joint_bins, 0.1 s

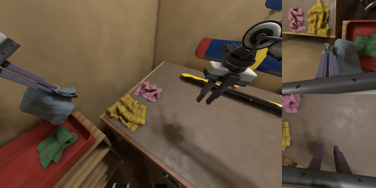R joints 105 62 -93 108 -78 93 62, 434 -284 981, 2 8 -100, -26 -96 -8, 30. L joints 78 77 -38 125 102 -102 -66, 389 308 1091, 37 -18 -91, -82 39 -41, 4. Torso joints 330. Base. Head 0 45. Camera 152 0 1301, 71 0 -71, 0 -100 0

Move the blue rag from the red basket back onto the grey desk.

128 128 128 128 128 128 128 60 133 111 122 123 120 122 137 0 128 128 128 128 128 128
